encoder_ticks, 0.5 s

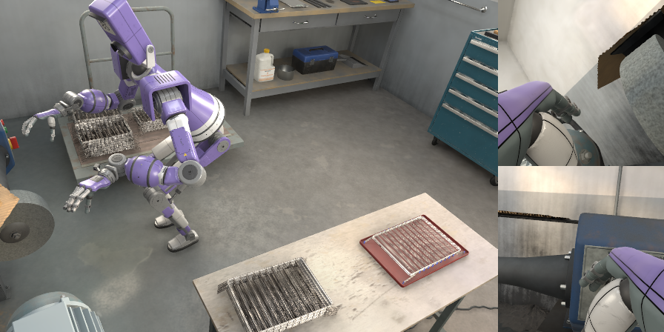R joints 36 32 -5 124 32 -42 36, 557 -164 721, 44 51 -74, 89 -12 44, 88, tips 15 -4 125, 21 97 126, 4 100 125, -12 99 122. L joints 35 58 -24 129 -36 -80 89, 522 375 735, 60 42 -68, -55 -41 -73, 96, tips 15 12 123, 21 -106 124, 4 -106 125, -13 -107 122. Torso joints 218. Base. Camera 624 1489 1738, -47 -64 -60, -84 53 10
2459,2416,1988,3459,2407,1570,2457,88,15,-4,125,21,97,126,4,100,125,-12,99,122,2442,2705,1772,3513,1638,1134,3061,96,15,12,123,21,-106,124,4,-106,125,-13,-107,122,218,0,0,2048

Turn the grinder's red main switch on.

2511,2538,1839,3393,2254,1746,2176,71,15,4,124,21,90,125,4,90,125,-12,89,122,2442,2705,1772,3513,1638,1134,3061,96,15,12,123,21,-106,124,4,-106,125,-13,-107,122,219,0,0,2048
